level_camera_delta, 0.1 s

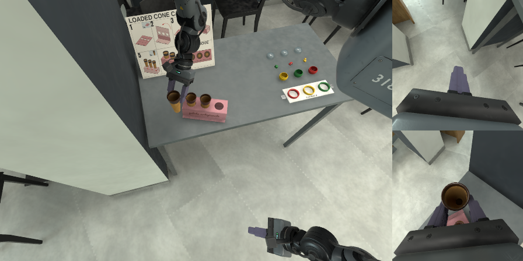R -87 625 444, -25 83 -50, -89 0 45, 47. L 189 726 -40, -56 82 11, 19 0 98, 0. Base. Camera 833, -1 91 42, 100 1 0

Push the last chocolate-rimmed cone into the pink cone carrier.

R541485495500509500499 L500500500 B500500500
